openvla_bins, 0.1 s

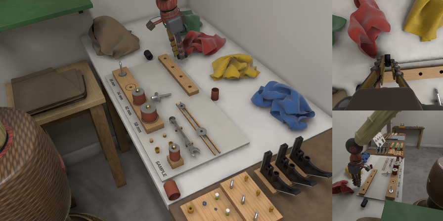R 56 -229 1177, 24 64 73, 36 64 -68, 18. Base. Camera 705, -7 -72 -69

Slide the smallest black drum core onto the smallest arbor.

118 128 121 129 121 145 24 128 128 128
